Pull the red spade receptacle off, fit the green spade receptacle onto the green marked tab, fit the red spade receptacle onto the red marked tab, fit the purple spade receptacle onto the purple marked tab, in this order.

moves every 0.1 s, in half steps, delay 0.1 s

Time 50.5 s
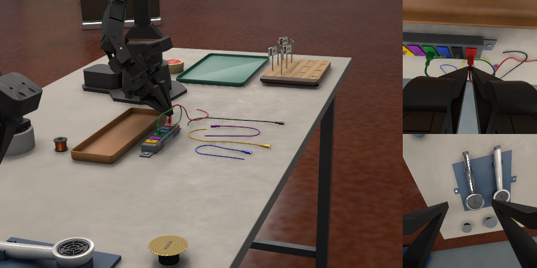C520 R424592445499600500546500589066 L481628612563576481530499595004

L490542531513496506500
L495542535513494506500
L495538530513496506500
L493536526511498505500
L492534524
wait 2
L488542528
L484550530513498506500
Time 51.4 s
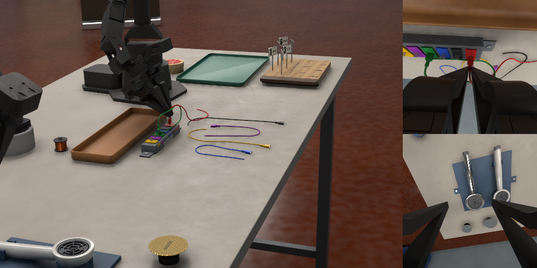C520 R424592445499600500546500589066 L481628612563576481530499595004

L480550528513500506500
L480550525512502507500
L494542529513498506500
L507542535513492506500
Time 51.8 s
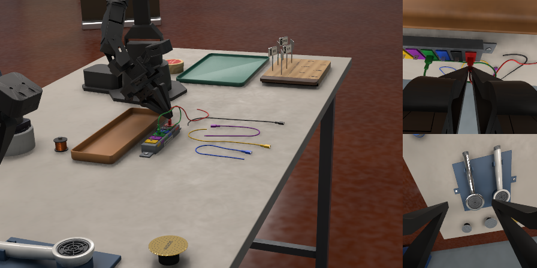C520 R424592445499600500546500589066 L481629612563575481530499595004

L506540532
L502538527511494505500
L498534522510496506500
L495530520509498505500
L493528519
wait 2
L497520512505498503500
L500510507502500501500
L501492498497500501500
L504476490493500500500
L503474488
hold
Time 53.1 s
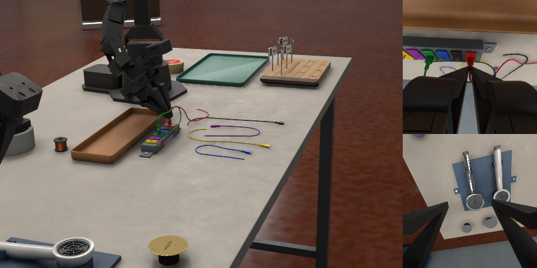C520 R424592445499600500546500589066 L481629612563575480531499595004

L504480490
L504486493496500500500
L503488495
hold
hold
L503488495496500500514
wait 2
